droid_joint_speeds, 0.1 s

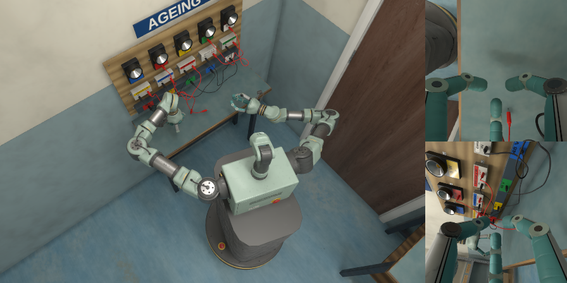R joints 57 56 -77 125 -19 -26 -66, 542 -97 948, 71 70 0, -18 19 -97, 22, tips 0 -19 147, 17 9 147, -16 9 147. L joints 95 45 -92 96 -123 111 73, 524 249 885, 0 1 -100, 54 84 1, 30, tips 0 23 132, 20 -11 132, -20 -11 132. Torso joints 263. Base. Camera -330 270 2298, 44 -11 -89, -32 -95 -3

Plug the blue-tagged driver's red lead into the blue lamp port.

[-0.10, 0.05, 0.11, -0.07, -0.14, 0.16, 0.07, 0.84, 0.000, 0.000, 0.000, 0.000, 0.000, 0.000, 0.000, 0.000, 0.000, 0.01, -0.10, -0.02, -0.04, -0.02, 0.03, 0.03, 0.79, 0.000, 0.000, 0.000, 0.000, 0.000, 0.000, 0.000, 0.000, 0.000, 0.000, -0.004, 0.011, 0.00]
